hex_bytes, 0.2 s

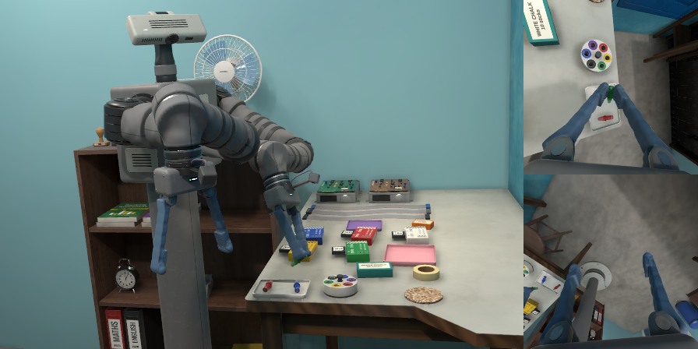R -143 325 952, 0 100 0, -76 0 -65, 124. L 62 450 1286, 25 86 -44, -46 -29 -84, 10. Camera 544, -1 19 98, 100 7 0

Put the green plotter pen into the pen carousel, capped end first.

8008008008008008000008AC7EF81D8039998F3FF6
